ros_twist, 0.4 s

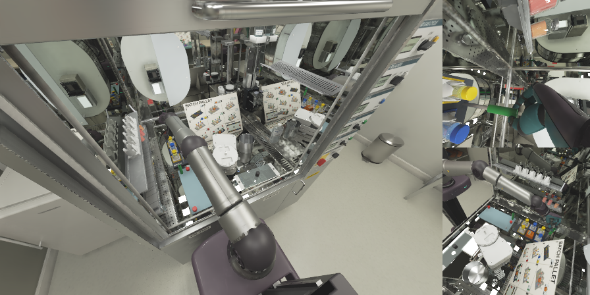R 925 92 165, 58 -43 -69, 63 77 6, 6, tips 15 31 124, 16 60 125, 7 45 63, -10 42 56, -22 42 51. Base. Camera 17 121 784, 63 -29 -72, -42 -91 0

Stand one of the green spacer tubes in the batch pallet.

twist: {linear: {x: -0.001, y: -0.001, z: -0.074}, angular: {x: 0.00, y: 0.00, z: 0.00}}
gripper: {position: 0.000}
thumb: {thumb_x: 0.000, thumb_y: 0.000, thumb_z: 0.000}
index: {index_x: 0.000, index_y: 0.000, index_z: 0.000}
middle: {middle_x: 0.000, middle_y: 0.000, middle_z: 0.000}
ring: {ring_x: 0.000, ring_y: 0.000, ring_z: 0.000}
little: {little_x: 0.000, little_y: 0.000, little_z: 0.000}
cmd_vel: {linear: {x: 0.000, y: 0.000}, angular: {z: 0.000}}
